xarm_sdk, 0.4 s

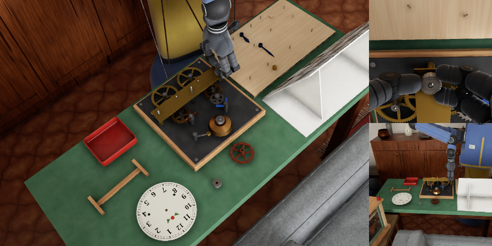R 622 -144 911, -1 1 -100, 98 22 -1, 14, tips 0 -22 159, 15 15 160, -15 15 160. Camera 1396 -490 1929, -52 13 -84, 39 91 -10
arm.set_servo_cartesian([622.2, -144.4, 910.6, -179.6, -0.4, 102.5])
arm.set_gripper_position(80)
arm.move_thumb(0.0, -22.0, 158.7)
arm.move_index(15.2, 15.1, 160.4)
arm.move_middle(-15.2, 14.7, 159.8)

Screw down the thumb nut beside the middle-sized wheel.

arm.set_servo_cartesian([622.0, -143.3, 910.7, -179.9, -0.4, 120.3])
arm.set_gripper_position(129)
arm.move_thumb(0.0, -27.2, 159.1)
arm.move_index(15.2, 21.5, 160.7)
arm.move_middle(-15.2, 21.4, 160.1)
